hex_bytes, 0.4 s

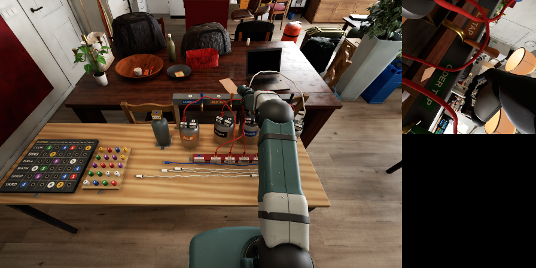R 283 625 876, 66 35 67, -71 -1 70, 0, tips 17 37 105, 21 56 107, 7 43 67. Base. Camera 949, 0 76 65, 100 0 0

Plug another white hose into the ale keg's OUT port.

70869649F7D686381BD768027B38067EE855815803805831800800800
